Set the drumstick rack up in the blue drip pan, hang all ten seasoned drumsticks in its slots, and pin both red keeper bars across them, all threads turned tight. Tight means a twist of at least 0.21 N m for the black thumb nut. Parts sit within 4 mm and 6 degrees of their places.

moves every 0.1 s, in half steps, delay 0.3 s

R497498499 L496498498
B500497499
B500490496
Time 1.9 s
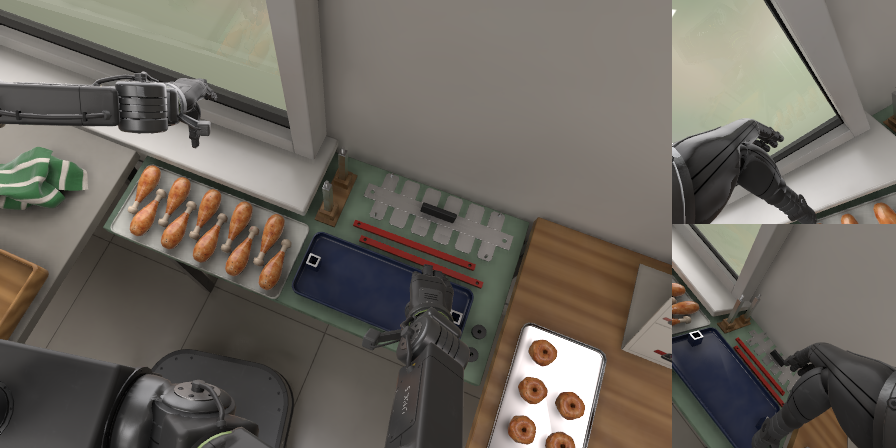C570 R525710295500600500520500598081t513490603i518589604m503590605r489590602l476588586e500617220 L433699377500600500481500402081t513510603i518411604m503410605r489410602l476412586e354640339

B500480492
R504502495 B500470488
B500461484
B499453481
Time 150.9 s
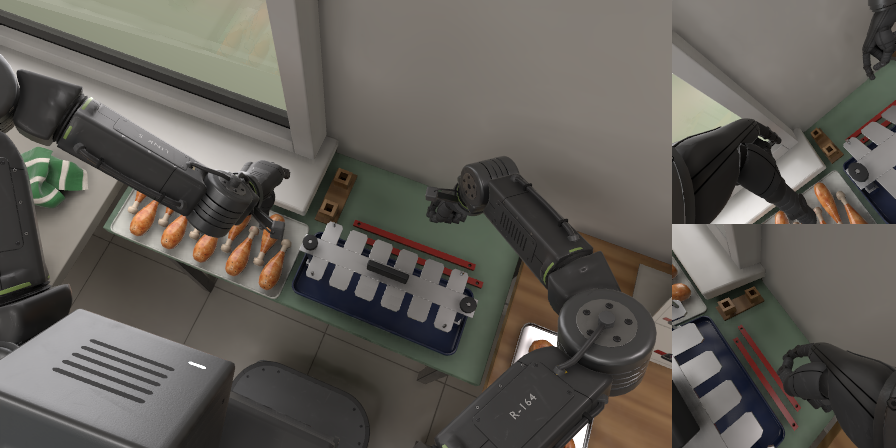C570 R540731333479582446504556583000t527565580i524592602m505534554r491532550l481532546e568648270 L467701338501600499464499407061t513511603i513411604m505463563r492467555l482467550e395616332

R489572493497502499500
R494538494
hold
hold
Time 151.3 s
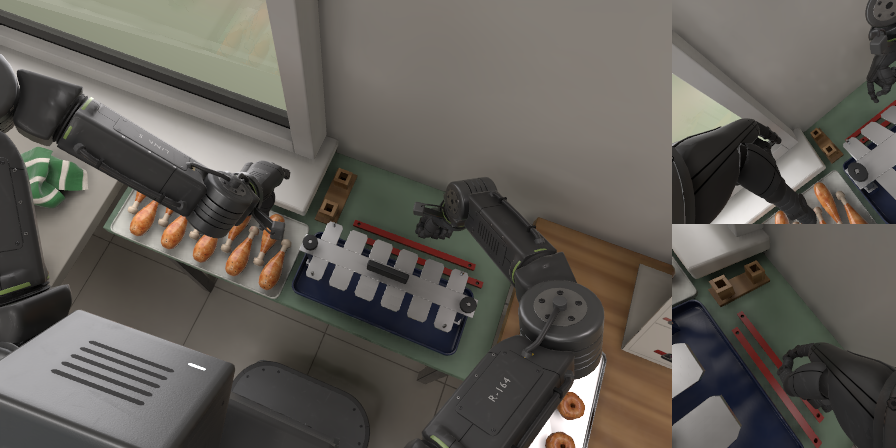C570 R537750332476578443505560580000t527565580i524592602m505534554r491532550l481532546e562661276 L467701338501600499464499407061t513511603i513411604m505463563r492467555l482467550e395616332

hold
R499498498500500500500
hold
hold
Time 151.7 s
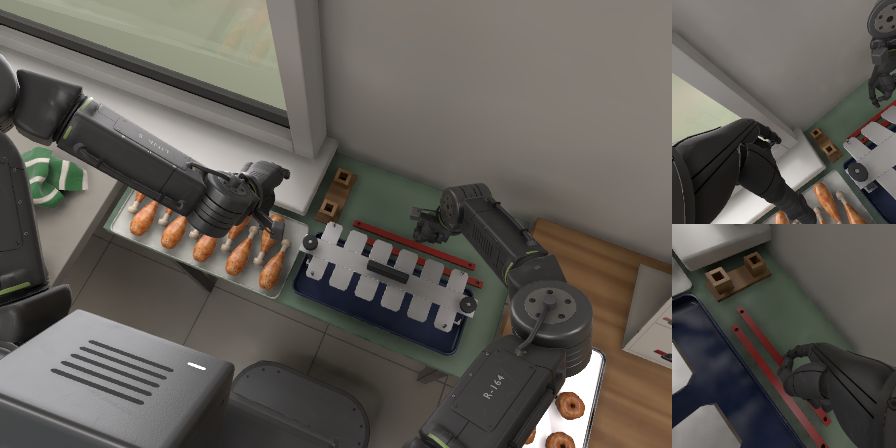C570 R537753332476578443505560580000t527565580i524592602m505534554r491532550l481532546e560664276 L467701338501600499464499407061t513511603i513411604m505463563r492467555l482467550e395616332

hold
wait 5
R498520488
R495540479
R493548473
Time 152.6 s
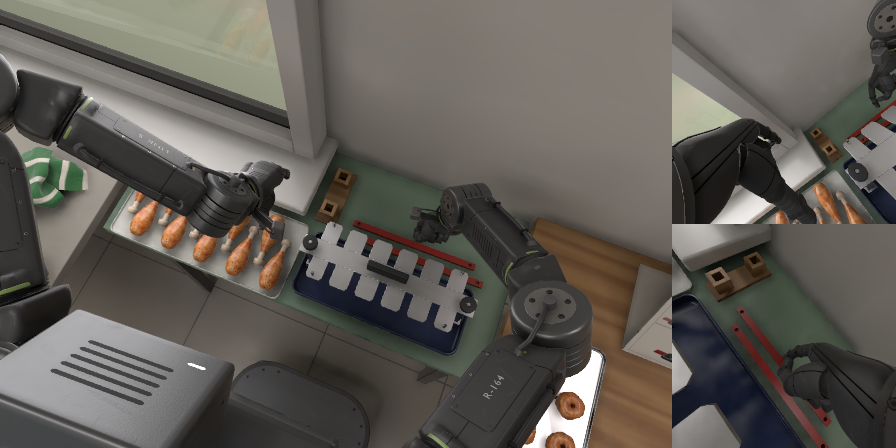C570 R537753332476578443505560580000t527565580i524592602m505534554r491532550l481532546e560664276 L467701338501600499464499407061t513511603i513411604m505463563r492467555l482467550e395616332

R491542473
R490534478
R492528482
R494516487
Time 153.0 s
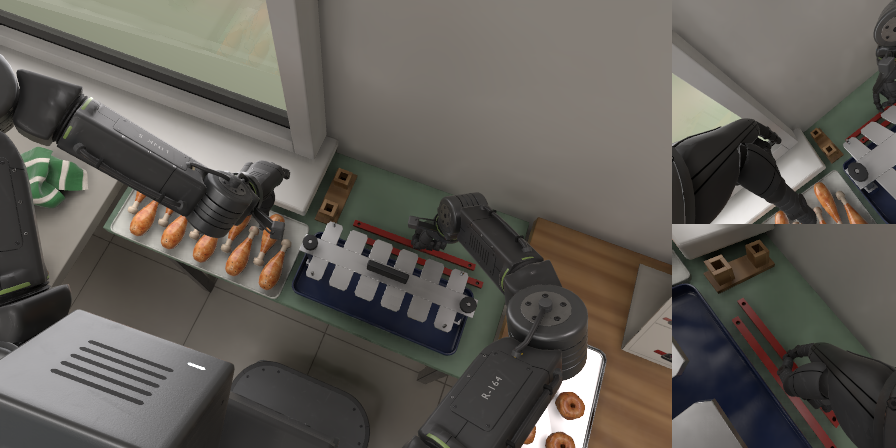C570 R536759329476578443505560580000t527565580i524592602m505534554r491532550l481532546e560667276 L467701338501600499464499407061t513511603i513411604m505463563r492467555l482467550e395616332

hold
hold
R499500498
hold
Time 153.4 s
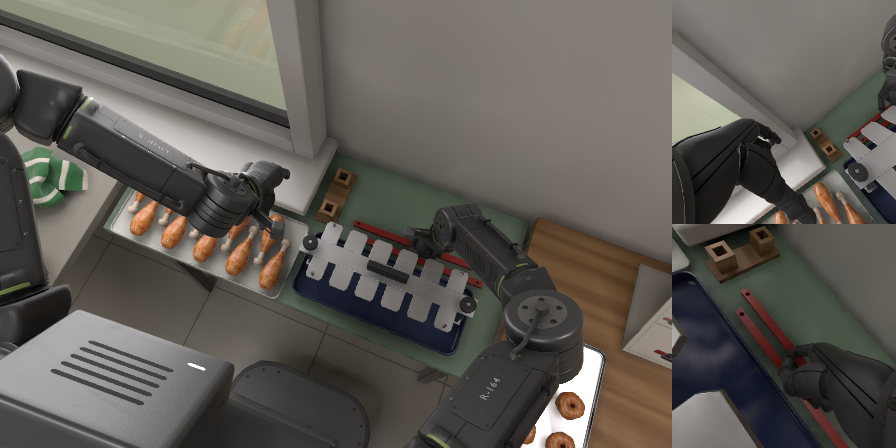C570 R535763326476578443505560580000t527565580i524592602m505534554r491532550l481532546e560669275 L467701338501600499464499407061t513511603i513411604m505463563r492467555l482467550e395616332

hold
R499498498
hold
R501498502502500499500
R506498511504500499500
R510500524506500498500
R515502537509500497500
R518504547515500493500e477510518
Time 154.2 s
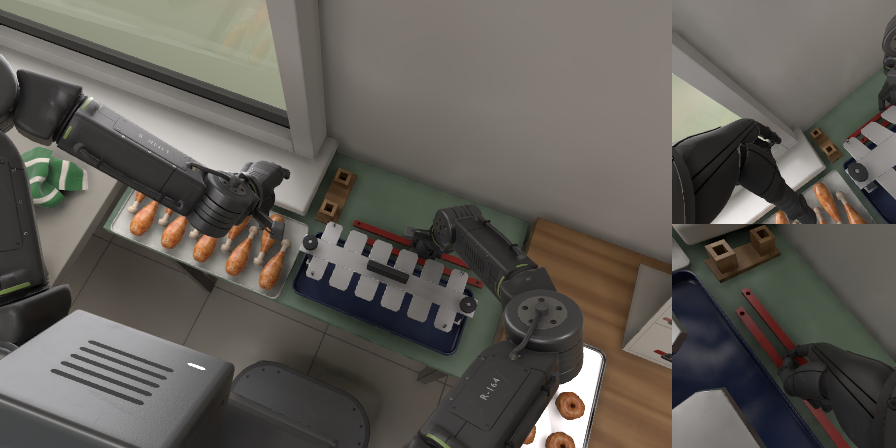C570 R535764326476578443505560580000t527565580i524592602m505534554r491532550l481532546e560670275 L467701338501600499464499407061t513511603i513411604m505463563r492467555l482467550e395616332

R522504552516500492500e473510522
R522504554518500492500
R523504556518500492500
R522504554518500492500
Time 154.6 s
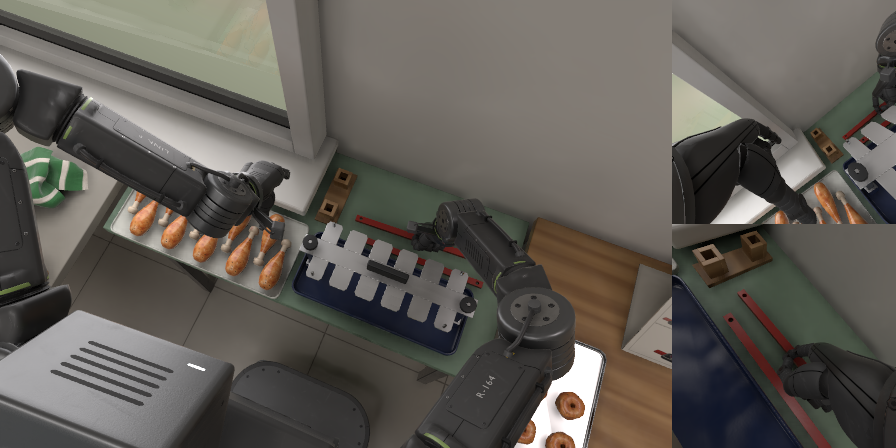C570 R537764331477581445506557582000t527565580i524592602m505534554r491532550l481532546e557671276 L467701338501600499464499407061t513511603i513411604m505463563r492467555l482467550e395616332

R522504554518500492500
R519502544516500492500
R513502527
R503490508
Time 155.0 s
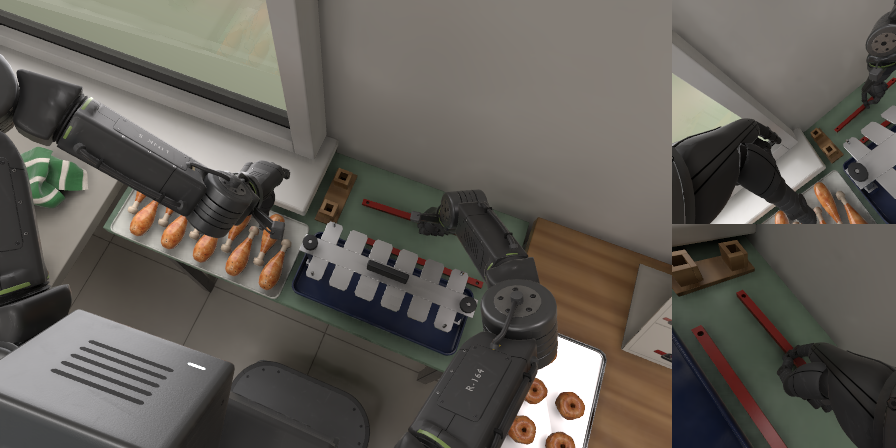C570 R541765342481587455508548588000t527565580i524592602m505534554r491532550l481532546e553673280 L467701338501600499464499407061t513511603i513411604m505463563r492467555l482467550e395616332

R494468487502500499500
R490450465494500502500
R488446439484500508500e551446477
R489452417473500513500e547456476
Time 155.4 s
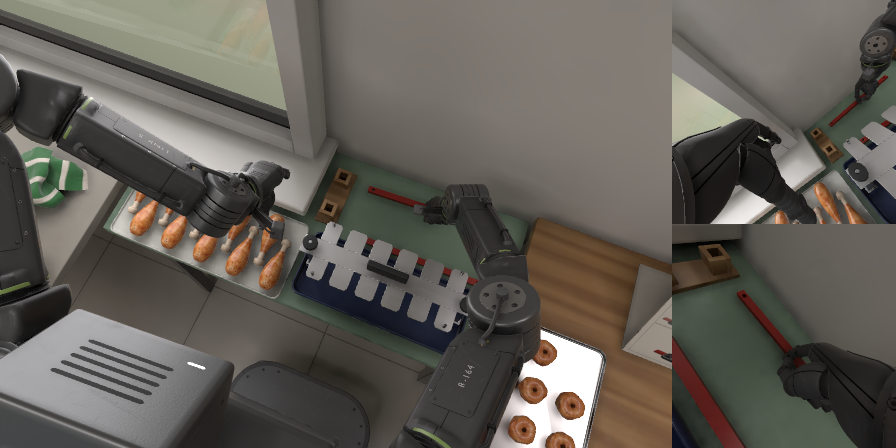C570 R544766348484590460510541591000t527565580i524592602m505534554r491532550l481532546e550676281 L467701338501600499464499407061t513511603i513411604m505463563r492467555l482467550e395616332

R489460405463500516500
R490466406461500517500
R490472415463500515500
R493478435470500512500
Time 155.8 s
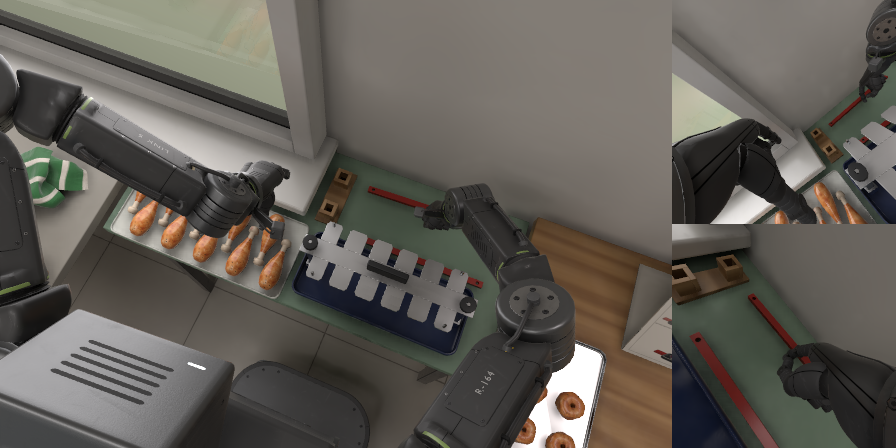C570 R542758340481587455508547588000t527565580i524592602m505534554r491532550l481532546e558667277 L467701338501600499464499407061t513511603i513411604m505463563r492467555l482467550e395616332

R497486459
hold
hold
hold
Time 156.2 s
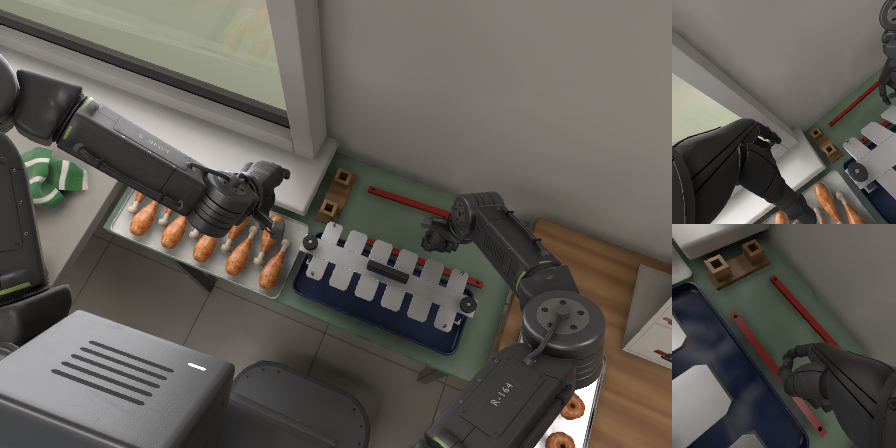C570 R541753326474575439504564577000t527565580i524592602m505534554r491532550l481532546e563664273 L467701338501600499464499407061t513511603i513411604m505463563r492467555l482467550e395616332

hold
hold
hold
hold
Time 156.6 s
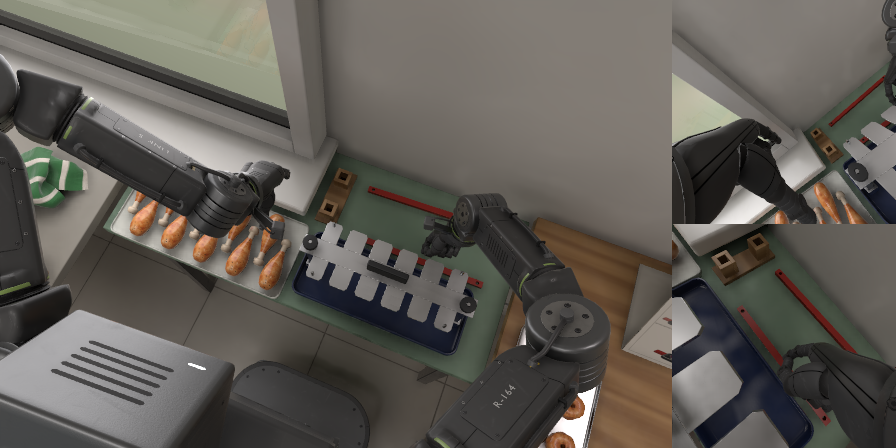C570 R541752323473572436503567574000t527565580i524592602m505534554r491532550l481532546e564664272 L467701338501600499464499407061t513511603i513411604m505463563r492467555l482467550e395616332

hold
hold
R499500496
hold
hold
R499498498
hold
hold
R499498498
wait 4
R499502496
R494518489
R491538480
R489544474
R489542472e494520502
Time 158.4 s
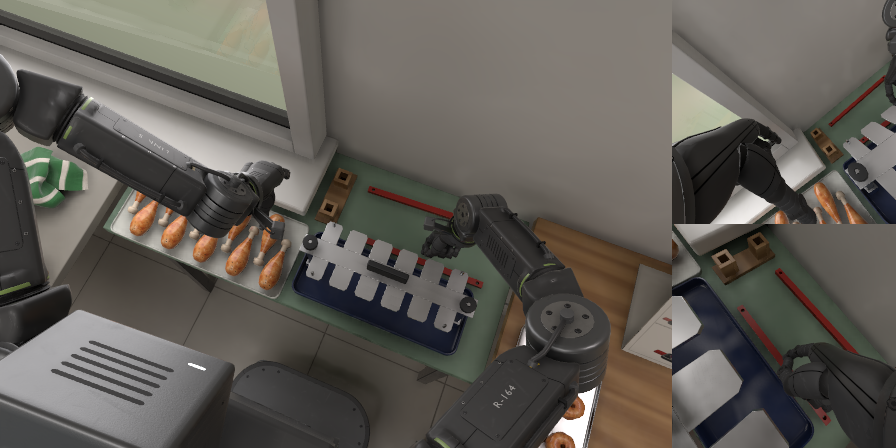C570 R541753323473572436503567574000t527565580i524592602m505534554r491532550l481532546e564664272 L467701338501600499464499407061t513511603i513411604m505463563r492467555l482467550e395616332

R490532478
R492526482
R494516489
R497508492
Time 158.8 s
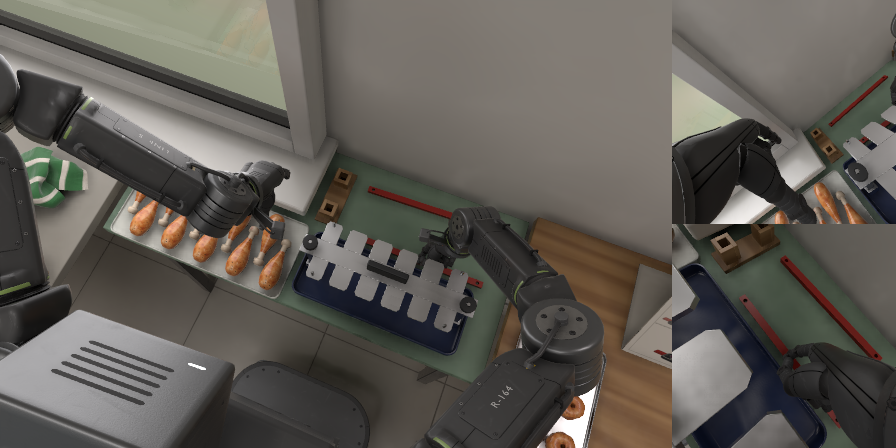C570 R539759320473572436503567574000t527565580i524592602m505534554r491532550l481532546e564667271 L467701338501600499464499407061t513511603i513411604m505463563r492467555l482467550e395616332

hold
hold
hold
hold
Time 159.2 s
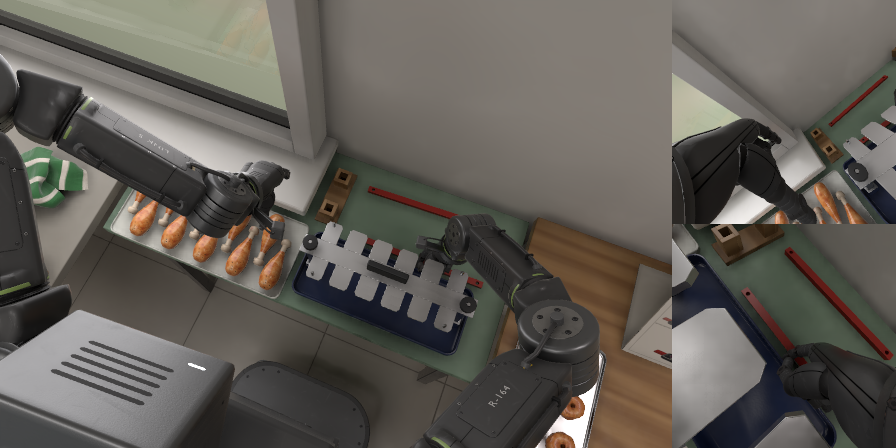C570 R538763318473572436503567574000t527565580i524592602m505534554r491532550l481532546e563668271 L467701338501600499464499407061t513511603i513411604m505463563r492467555l482467550e395616332

hold
R503498509502500499500
R508500523506500498500
R515502537515500495500
R520506548524500490500
R523508556532500487500
R523508558535500484500
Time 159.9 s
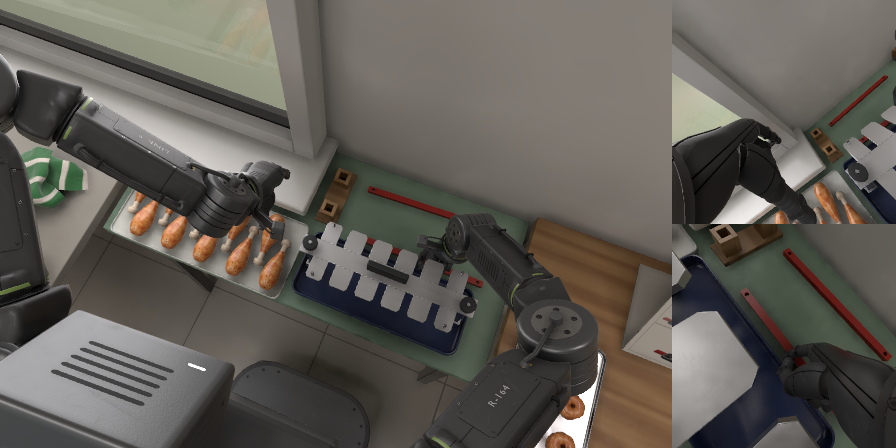C570 R539763319473572436503567575000t527565580i524592602m505534554r491532550l481532546e563669272 L467701338501600499464499407061t513511603i513411604m505463563r492467555l482467550e395616332

R523508556534500487500
R521508550530500488500
R513504534520500491500e491502509
R505498515e494494508
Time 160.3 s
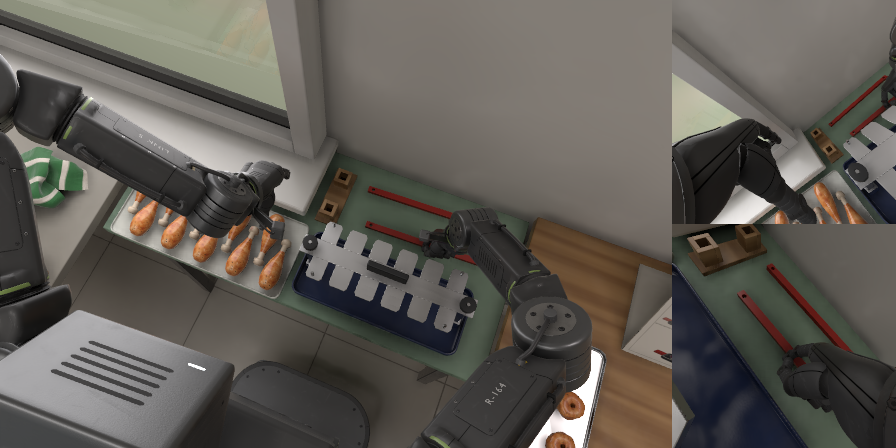C570 R543764329478583448507554584000t527565580i524591602m505534554r491532550l481532546e562670273 L467701338501600499464499407061t513511603i513411604m505463563r492467555l482467550e395616332

R496474495
R492450482
R491426480502500499500
R494420483
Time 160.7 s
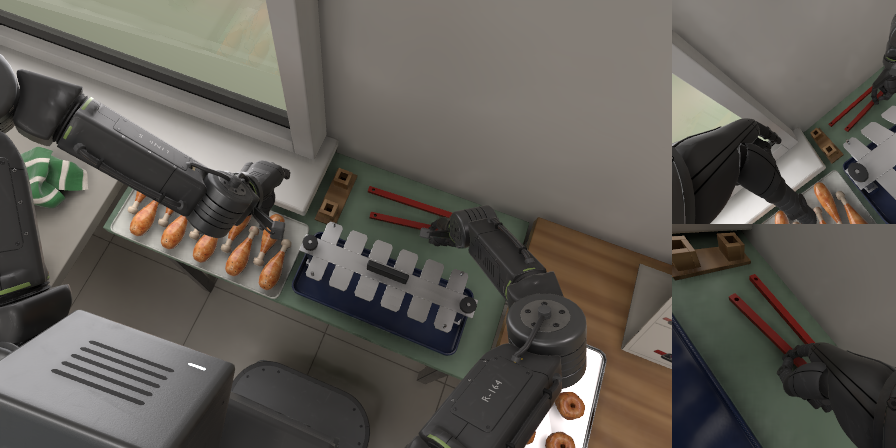C570 R546766336483590460509542590000t527565580i524592602m505534554r491532550l481532546e561670274 L467701338501600499464499407061t513511603i513411604m505463563r492467555l482467550e395616332

R497438491
hold
hold
R497496499
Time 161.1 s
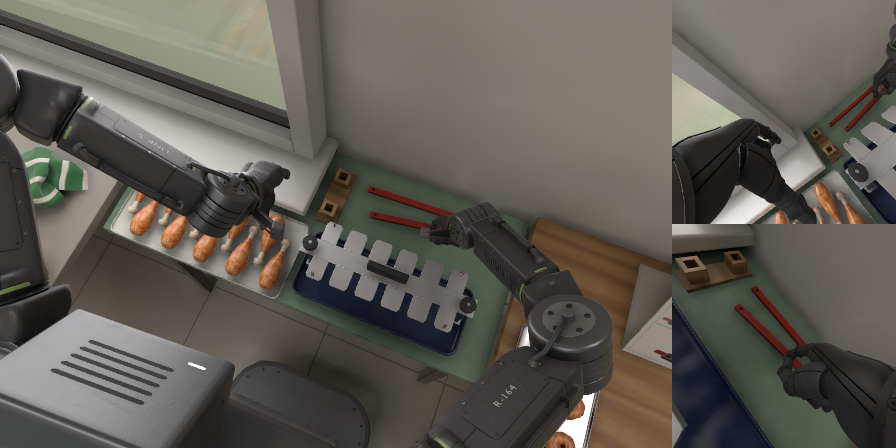C570 R545756333484591461510541591000t527565580i524592602m505534554r491532550l481532546e565661271 L467701338501600499464499407061t513511603i513411604m505463563r492467555l482467550e395616332

hold
hold
hold
hold
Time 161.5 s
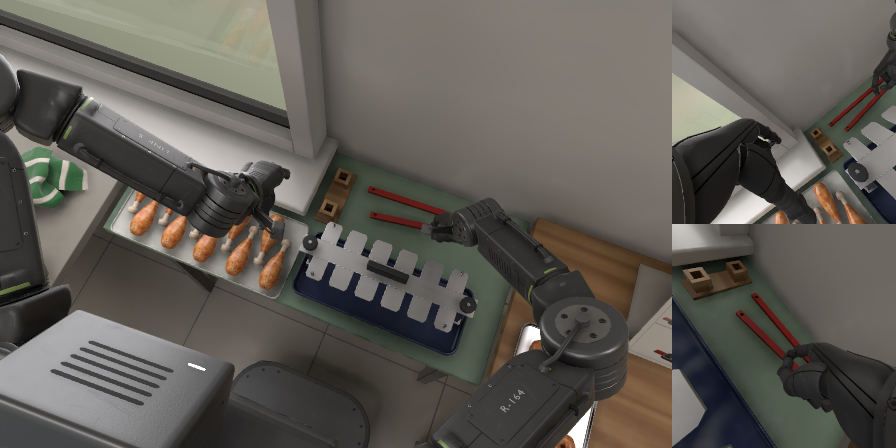C570 R545752333484591461510541591000t527565580i524592602m505534554r491532550l481532546e567659270 L467701338501600499464499407061t513511603i513411604m505463563r492467555l482467550e395616332

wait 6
R506464498506492500500e509478491 L499512498501512502500t500493502i500511502e490522508
R513430500511482501500e521460476 L497524499499524503500t500487502i500517502e477542512
R520394502517472501500e533446459 L497538499499536504500t500488501i500516501e461562517
R525380498519468500500e535446448 L496546499499542504500t500490500i500512500e457576516
R530376484521464499500e542450431 L498550501497546505500t500493499i500511500e458582514
